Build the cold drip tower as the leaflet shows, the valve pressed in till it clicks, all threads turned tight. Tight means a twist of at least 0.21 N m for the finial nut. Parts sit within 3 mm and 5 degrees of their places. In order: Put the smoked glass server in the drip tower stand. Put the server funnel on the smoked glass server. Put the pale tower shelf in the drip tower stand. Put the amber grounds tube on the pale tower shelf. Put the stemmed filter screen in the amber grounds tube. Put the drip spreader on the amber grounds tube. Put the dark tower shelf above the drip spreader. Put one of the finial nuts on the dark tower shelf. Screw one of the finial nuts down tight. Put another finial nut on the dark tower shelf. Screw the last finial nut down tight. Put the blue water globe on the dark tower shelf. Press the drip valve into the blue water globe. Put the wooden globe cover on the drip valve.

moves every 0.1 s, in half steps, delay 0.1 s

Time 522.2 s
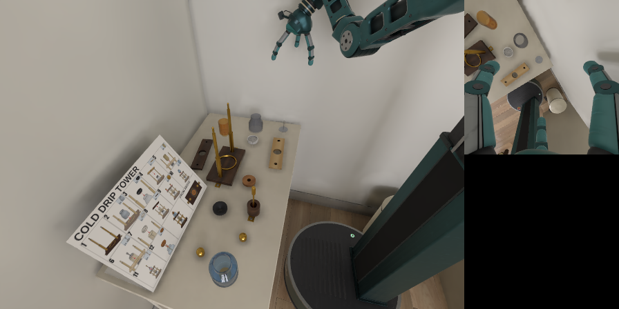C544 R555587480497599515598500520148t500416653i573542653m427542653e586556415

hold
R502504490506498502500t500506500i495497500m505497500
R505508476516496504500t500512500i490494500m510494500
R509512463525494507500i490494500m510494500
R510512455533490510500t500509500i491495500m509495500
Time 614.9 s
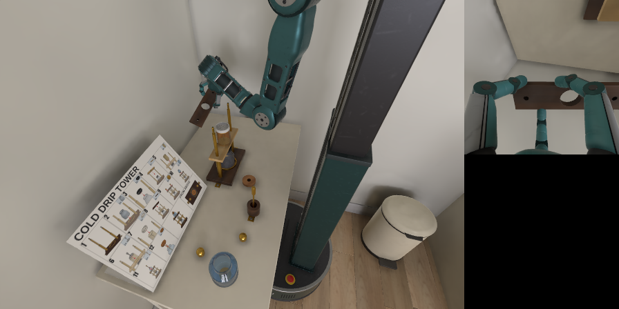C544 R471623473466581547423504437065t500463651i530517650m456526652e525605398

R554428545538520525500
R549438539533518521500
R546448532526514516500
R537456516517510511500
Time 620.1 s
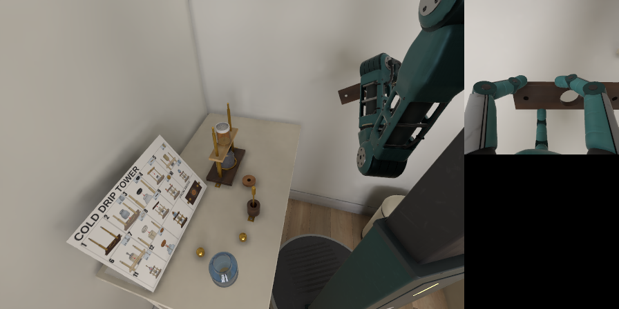C544 R628604436535558574409504540065t500463651i530517650m456526652e585605344

B498501573
B498501577
B498501580
R498500499 B499501583
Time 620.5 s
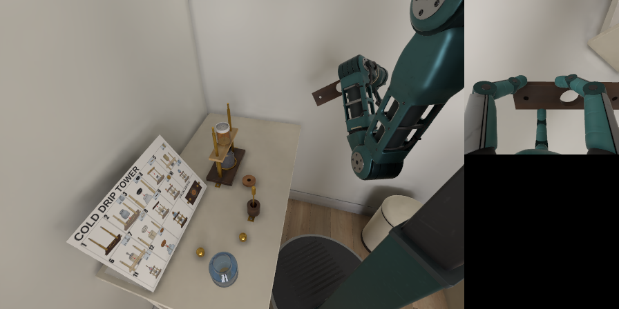C544 R603604442518558580402504519065t500463651i530517650m456526652e581605342

B498501585
B498501587
B498501588
R500498500 B498501588
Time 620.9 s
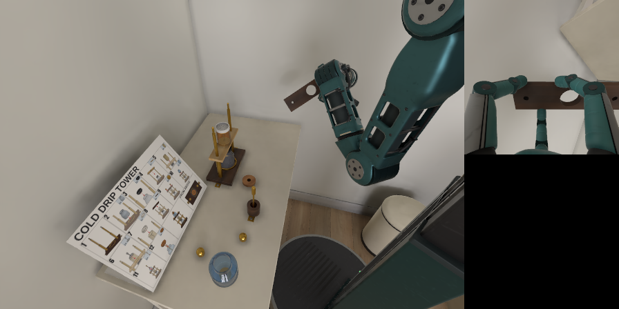C544 R574604441498558582400504494065t500463651i530517650m456526652e577605339

B498501587
B498501587
B498501585
B498501584
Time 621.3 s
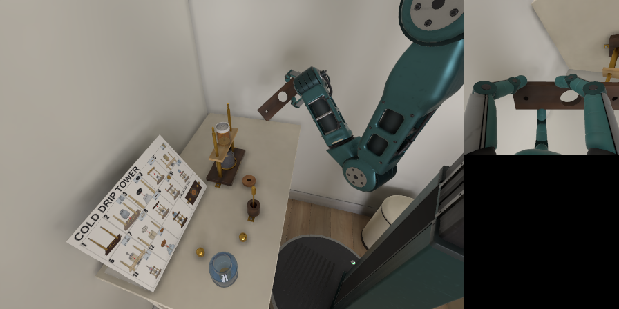C544 R545604433477558579405504469065t500463651i530517650m456526652e574605336

B498501581
B497502577
B497502573
B498502570
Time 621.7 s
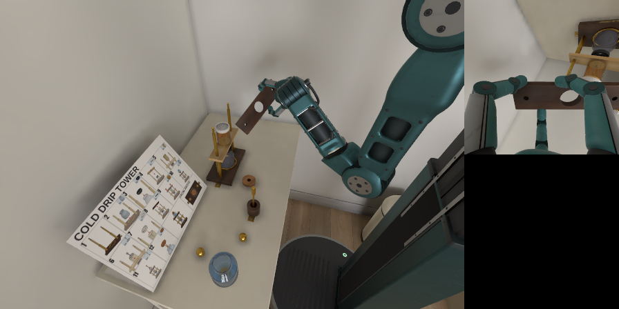C544 R522604420460558571414504449065t500463651i530517650m456526652e573605331

R502500501 B498502565
B498502558
B498502553
B499502548
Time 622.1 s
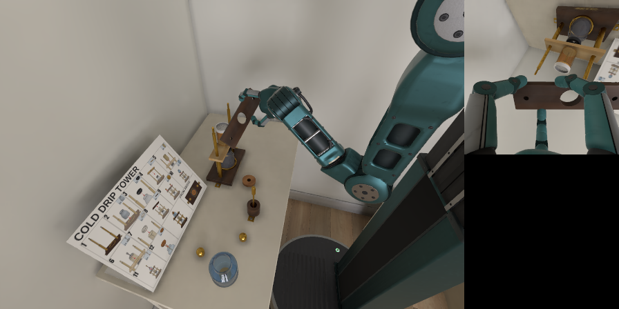C544 R507604406448558563425504434065t500463651i530517650m456526652e572605328

B499502541
R502498501 B499502534
B499502527
B499502521
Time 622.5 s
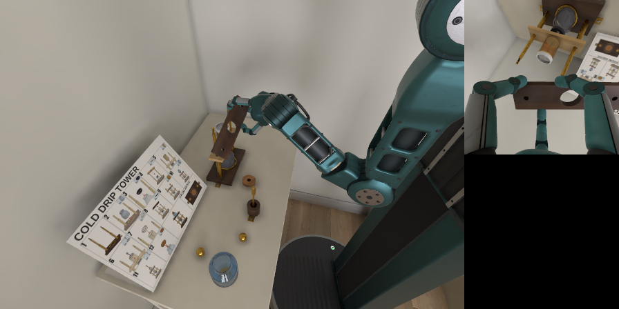C544 R499604397442558557432504427065t500463651i530517650m456526652e572605326

B499502513
R502500501 B499502506
hold
hold
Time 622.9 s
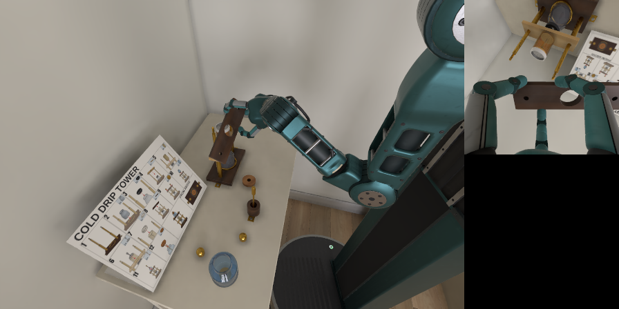C544 R498604395440558556434504425065t500463651i530517650m456526652e573605325

hold
R496492518 B500500500
R489482536
R483478553
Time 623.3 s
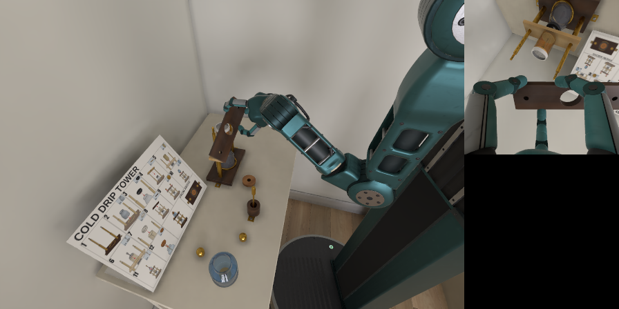C544 R497602398440558556434504425065t500463651i530517650m456526652e570605327

R479480563499500497500
R475482578496500488500
R473486590492500476500
R474494588481502465500
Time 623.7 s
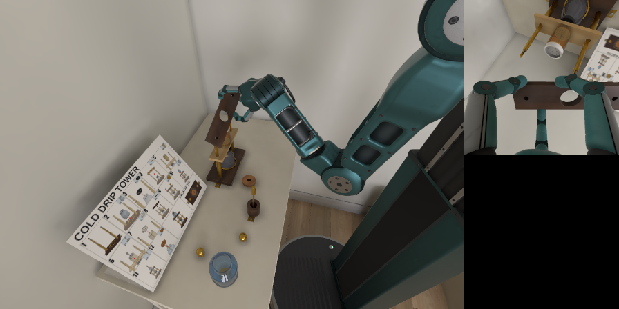C544 R492599414445564554435508424065t500463651i530517650m456526652e555603338

R475502578468506460500
R481506563461510462500
R486510550457512465500
R487514540457512467500
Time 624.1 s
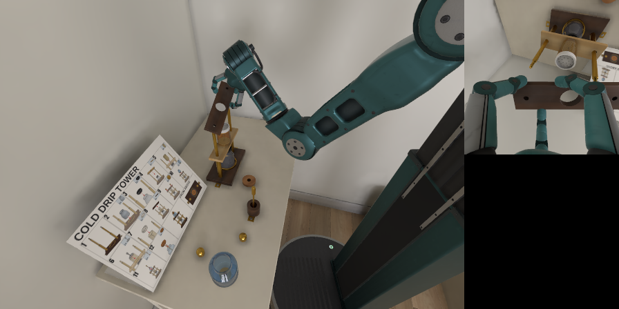C544 R489601428469588535433506426065t500463651i530517650m456526652e535590359

R490518533458514470500
R493522525464512472500
R493524519468512476500
R496522511475510482500
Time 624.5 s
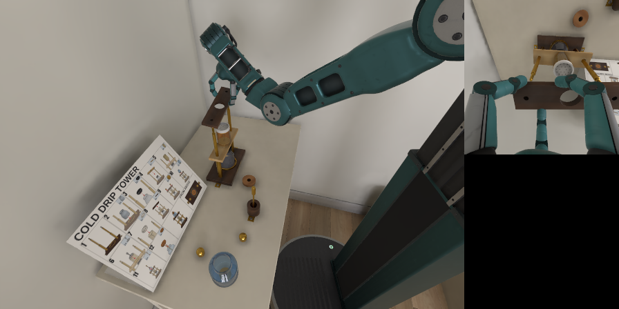C544 R488606433491599511427501432065t500463651i530517650m456526652e524574372

R498520506481506487500
R499522502488504491500
R500522500493502495500
R500514500
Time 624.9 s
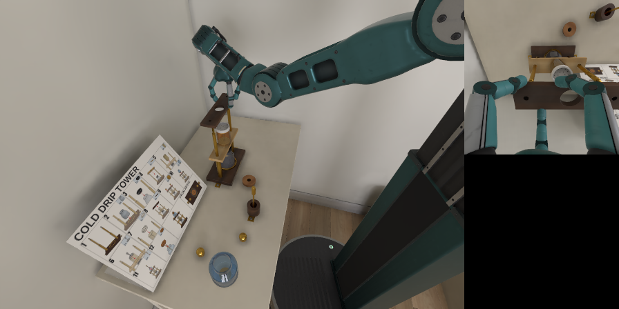C544 R488611434499600501424499435065t500463651i530517650m456526652e521567376

R500506500
R500500500500500500500
hold
hold
R501500498
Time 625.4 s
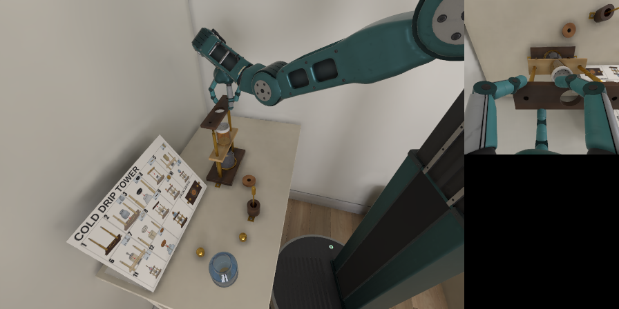C544 R488612434499600500424499435065t500463651i530517650m456526652e521567376

R501504496
R504506495499498502500
R504508495
R503510499
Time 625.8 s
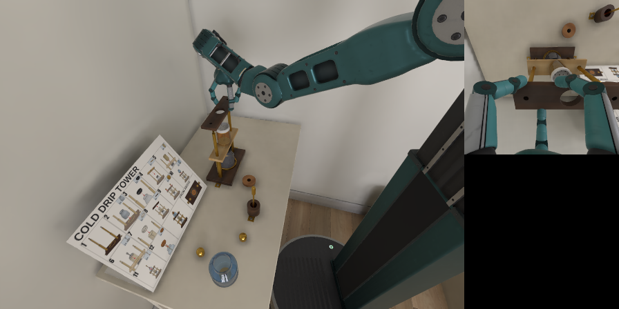C544 R488613433498600500425499434065t500463651i530517650m456526652e522568376

R500510500
R500512500
R501514498
R500512500
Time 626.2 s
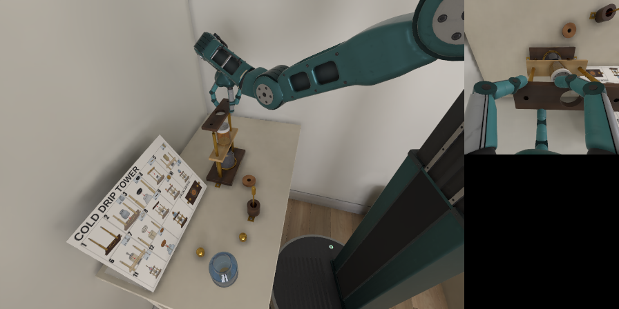C544 R488615433498600500425498434064t500464651i529517650m455526652e522569376

R500512500
R500512500
R501512498
R503512499t500503499
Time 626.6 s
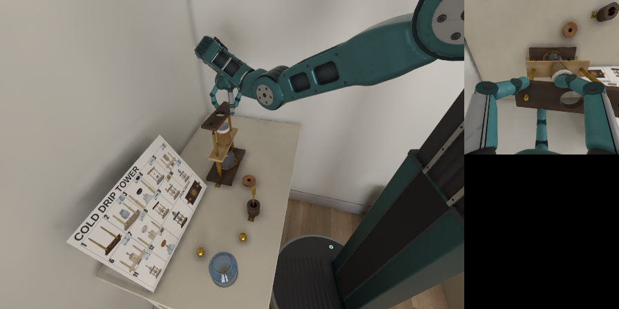C544 R488618433498600500425498434062t500468650i529517650m456526653e522569375

R501512498
R501512498
R501514496
R501500498
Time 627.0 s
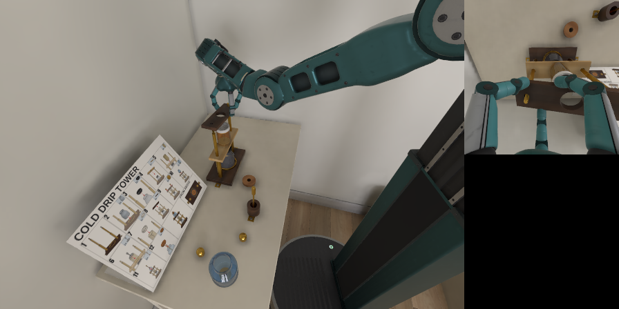C544 R488619434497600500425498434061t500468649i529517650m456526652e522569375

hold
hold
hold
hold
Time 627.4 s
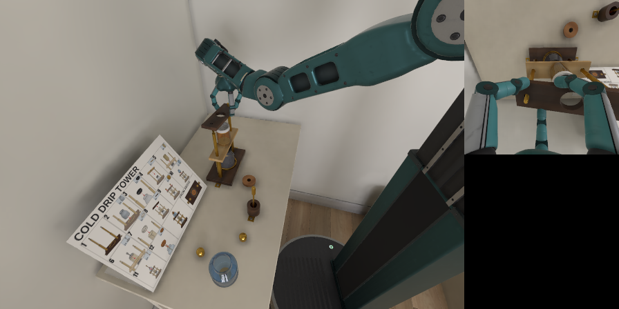C544 R488619433498600500425498434061t500468649i529517650m455526653e522569375

hold
R501492498
R501484498
R501476498
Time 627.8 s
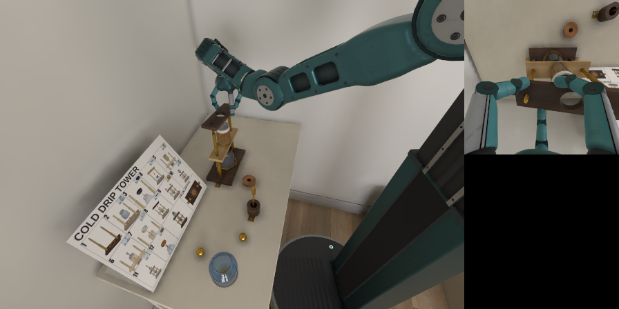C544 R488618433498600500425498434061t500468649i529517650m455526653e522569375

R501472496
R501474498
R501478498
R501484498
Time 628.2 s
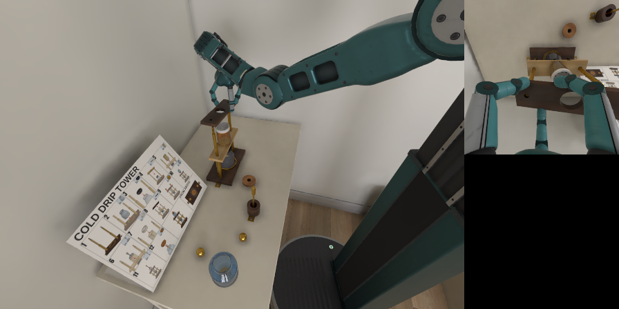C544 R488613433498600500425499434061t500468649i529517650m455526653e522568376

Ri488493496
hold
hold
R499498497503500499500
R499496497506500496500
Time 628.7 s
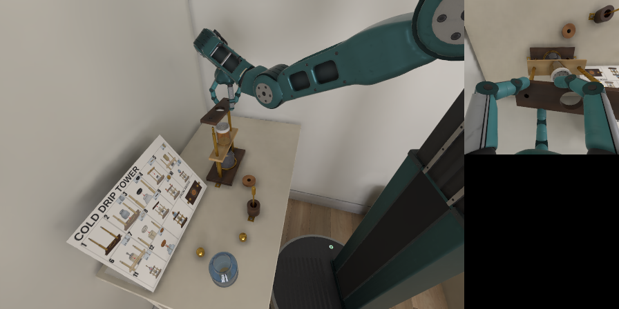C544 R488612433499600501425499434061t500468649i529517650m455526653e522568376

R499496497509500493500
R499496497512498491500
R499498497510498491500
R498498499509498493500
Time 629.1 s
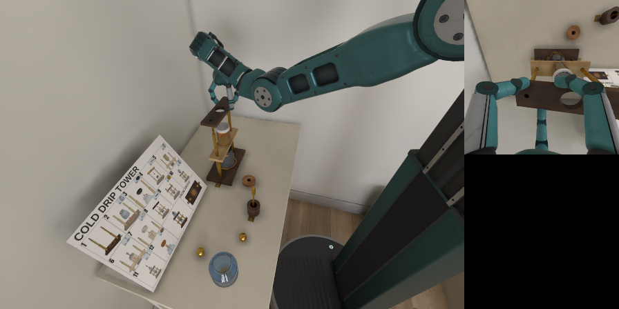C544 R488611433504600508426509434061t500468649i529517650m455526653e520569373

R498498499508500495500
R501498498507500494500
R501498498
hold
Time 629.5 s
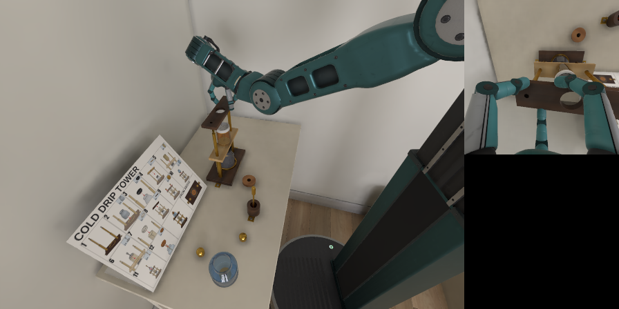C544 R488611433508599513426515434061t500468649i529517650m455526653e519570372

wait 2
R500502500
R500504500502500501500
R500508500
R500510500
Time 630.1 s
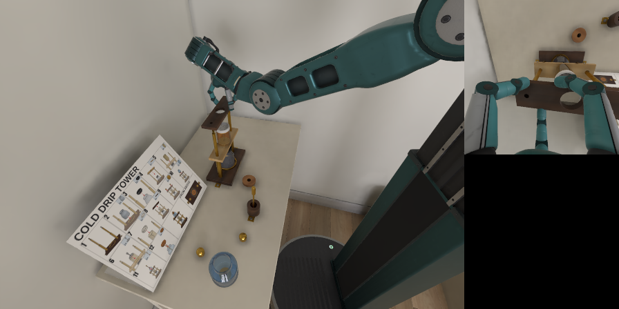C544 R488612433508599513426515434061t500468649i529517650m455526653e519570371

R500510500
R500510500
R500512500
R500512500
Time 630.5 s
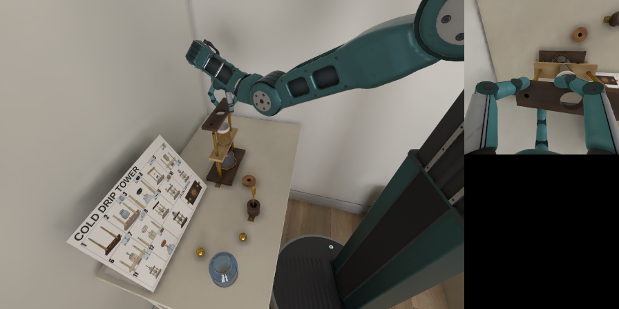C544 R488614433508599513426515434061t500468649i529517650m455526653e519570371

R503514499
R503514499
R503510499
hold
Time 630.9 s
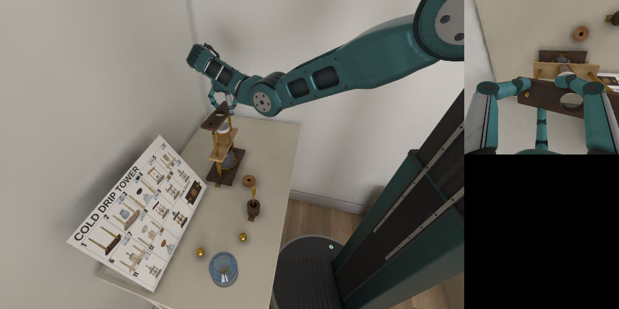C544 R488617433508599513427515434060t500470649i529517651m456525653e520571371

hold
R500500500500500500500
hold
Rm526485493
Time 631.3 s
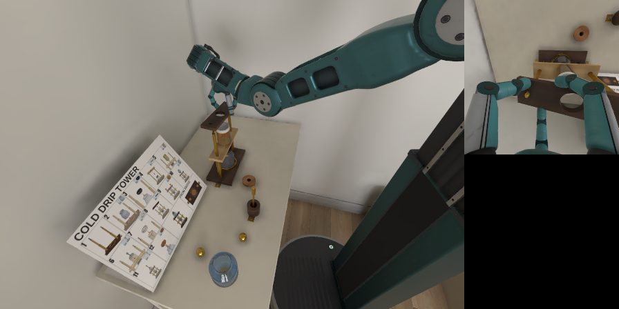C544 R487617433507599513427514433059t500470649i530517651m457525653e520571371

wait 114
Rt500495502i492495498m521488496
Rt500482504i507504502m506497500
Rt500469504i522513502m491505500
Rt500471502i525515501m487507500
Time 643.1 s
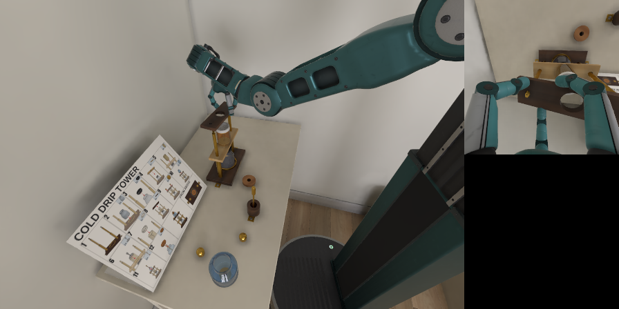C544 R487617434507599513427514434069t500460652i533519652m457525653e520571371

Ri523513499m486508499
Ri510506499m492505499
Rm497501500
Ri499500500
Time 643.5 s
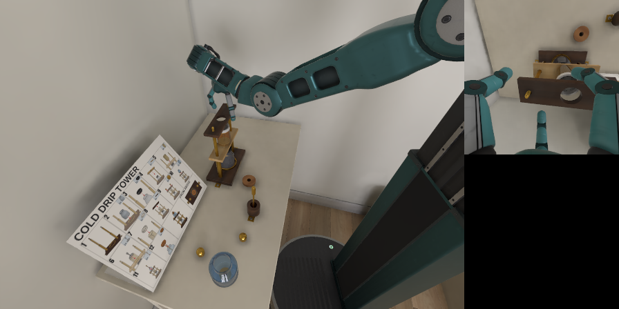C544 R488617433508599513426515434113t500436653i557533652m444533652e520571371

hold
hold
hold
R501478498
R502460494502500501500t500502500i497498501m501499500
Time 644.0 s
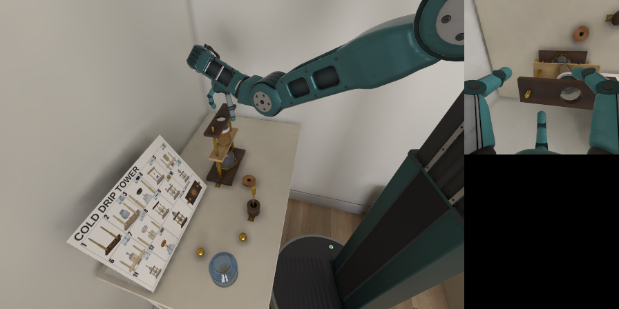C544 R488615433508599513427515434113t500436653i556532652m444532653e520571371

R498458476508492507500t500508500i492495501m506496500
R495470451517482513500t500511500i489494500m509495500
R492488424523474519500t500510500i491495500m509495500
R491502407530470524500i491495500m510494500
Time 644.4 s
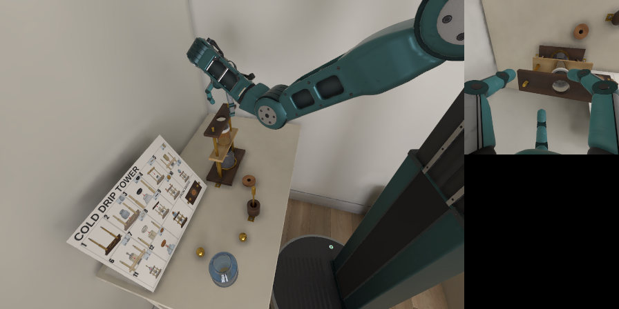C544 R486609425497597524433516427093t500446653i547527653m451528653e524582361

R494514402533466527500t500504500i490494500m510494500
R494518402535464528500t500504500i490494500m510494500
R494522402534462530500t500506500i489494500m510494500
R492524401532462529500t500511500i489494500m511494500
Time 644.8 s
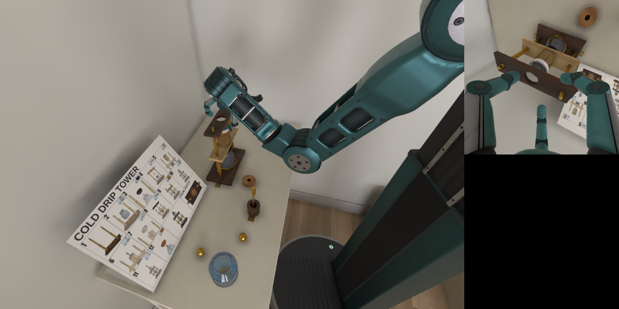C544 R484611405470585543449524417073t500451653i536521653m462522653e543599340

R493526397528462527500t500512500i490494500m511494500
R494528394525462524500t500512500i495497500m506496500
R497530392519462518500t500512500i496498500m505497500
R496530394511464510500t500503499i495497499m505497499
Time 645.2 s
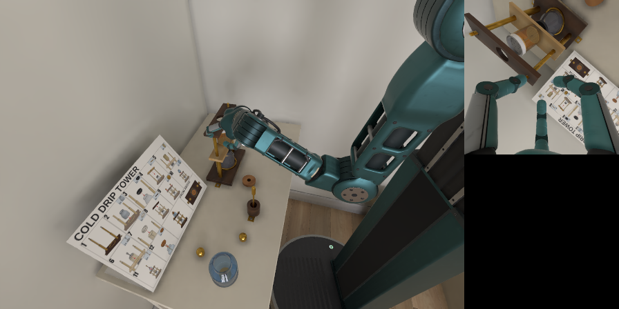C544 R482617383445570545468533411049t500466653i527516653m472516653e568605327

R499530397501468503500t500507498i488493496m512493496
R502532396494470493500t500502499i498499499m502499499
R508534398487472483500t500509498i493496497m507496497
R515538401482476472500t500500501i506503502m495503502
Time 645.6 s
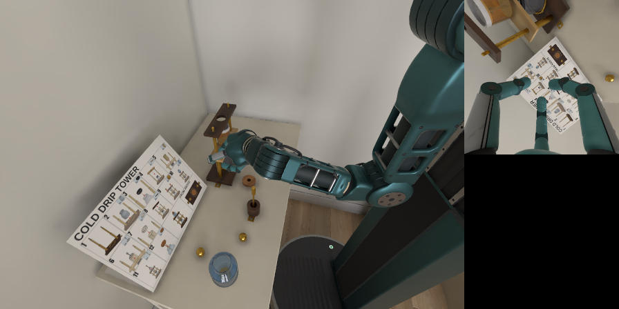C544 R482623360439573531489531406035t500471651i521512651m479512651e579605326

R527544410480480463500
R535552417476482455500m495503502
R538564426476486449500
R534572438479488447500
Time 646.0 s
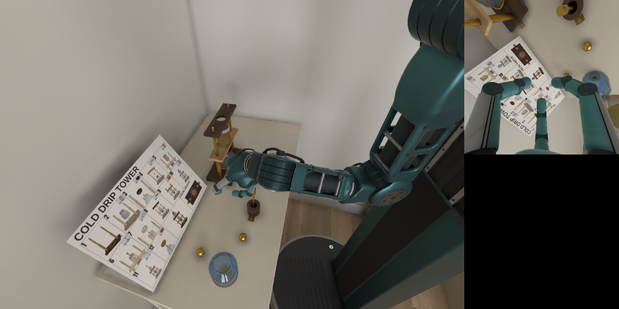C544 R489634342460591512509517402042t500471652i525514652m475514652e576605327

R525574450484490451500
R516568461488492457500
R512558474493496468500
R506548483494496475500
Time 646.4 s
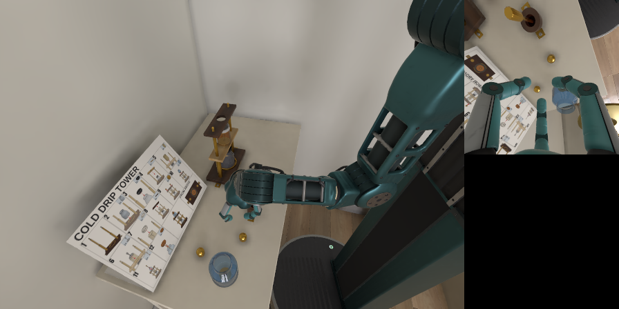C544 R494649333489599503517504402042t500471652i525514653m475515652e568605325

R503540491496498482500
R500532496497498486500
R499520497
R498506499499500497500
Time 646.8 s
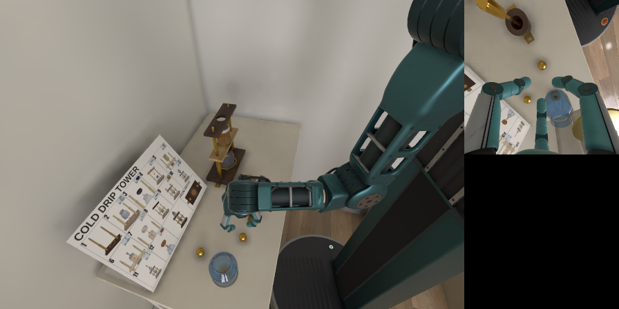C544 R495656332500600500519500402042t500471652i525514653m475515652e563605325

hold
hold
R502500501
R502510501e500508500
R500524500e500524500
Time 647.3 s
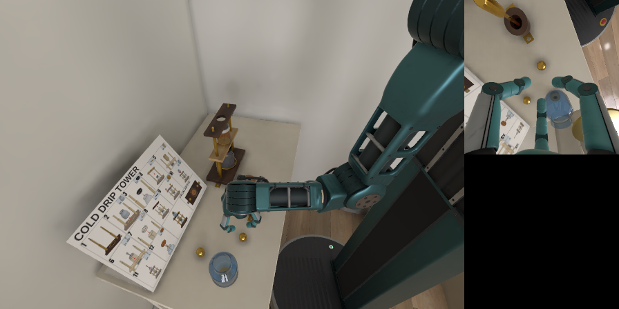C544 R495656332500600500519500402042t500471652i525514653m475515652e563605325

R500540500e498538499
R500550500e500544500
R500554500e500544500
R500548500e500544500
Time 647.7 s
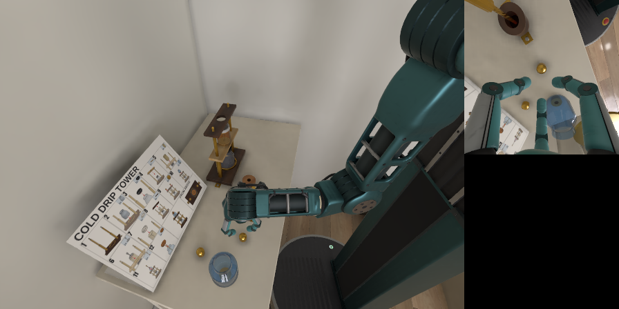C544 R495665332500600500519500402042t500471652i525514653m475515652e563614325

R500542500e498544499
R500532500e498544499
R500518500e498530499
hold
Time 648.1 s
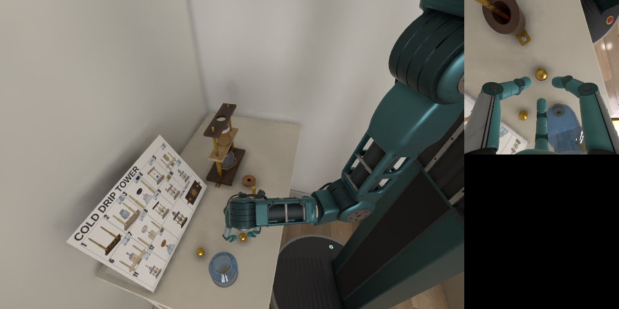C544 R495673332500600500519500402042t500471652i525514653m475515652e563622325

hold
R500500500
hold
hold
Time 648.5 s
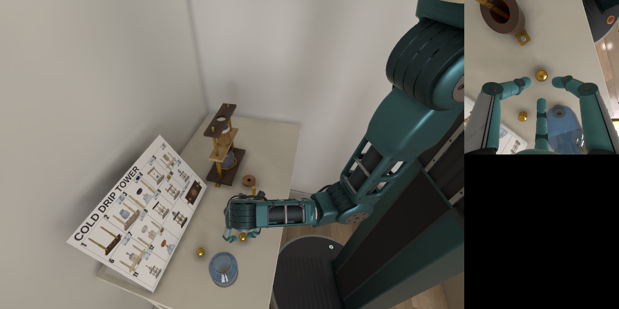C544 R495673332500600500519500402042t500471652i525514653m475515652e563622325

R501512503
R505528504501498498500
R507536505
R504536501
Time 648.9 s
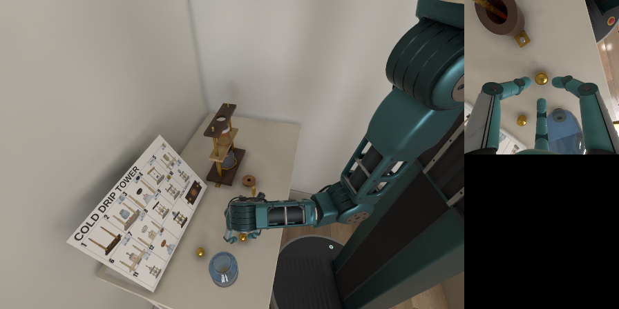C544 R496678332501600500520500402042t500471652i525514653m475515652e564622325

R500532500
R500524500t500501500i498499500m501499500
R500518500t500502499i497498499m503498499
R500516500t500501500i499499500m501500500
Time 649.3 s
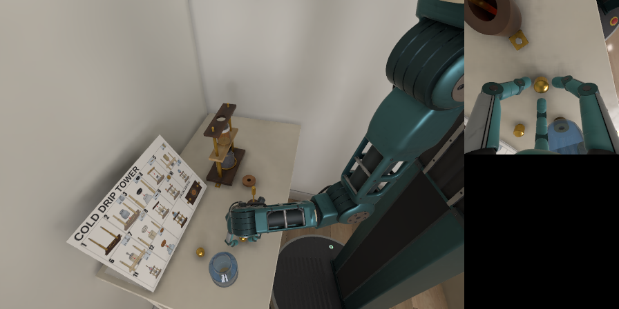C544 R496683332501600500520500402040t500471652i524514652m476514652e564622325

Rt500502499i497498499m503498499
R500502500t500506498i493496497m507496497
R500500500t500503500i499499500m502499500
Rt500502501i498499501m502499501
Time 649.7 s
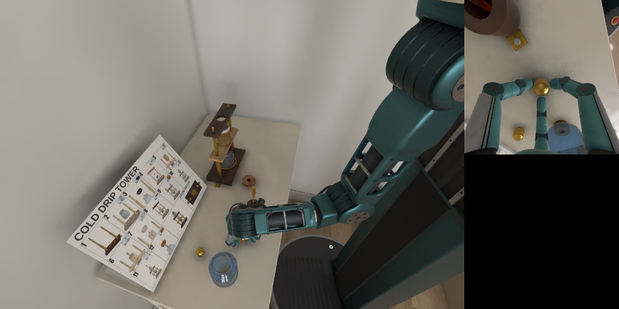C544 R496685332501600500520500402029t500476651i519511651m481511650e564622325

Rt500501502i499500502m500500502
Rt500503501m502499501
Rt500504500i496498500m504498500
Rt500505500i496497500m504498500
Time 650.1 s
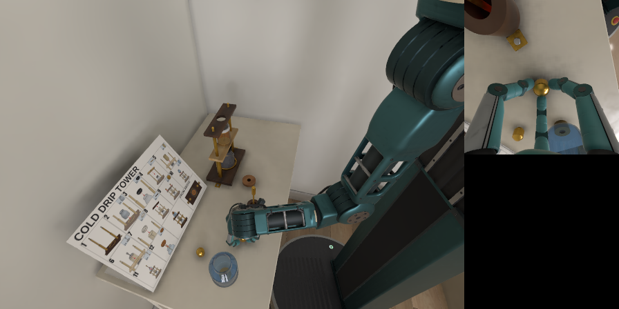C544 R496685332501600500520500402027t500478653i519511653m481511652e564622325

Rt500501500i498499500m504498500
Ri500500499m504498500
Ri500500499m504498500
Rt500504499i496497499m502499499
Rt500508497i490494496m506496496
Rt500510496i488493495m509495495
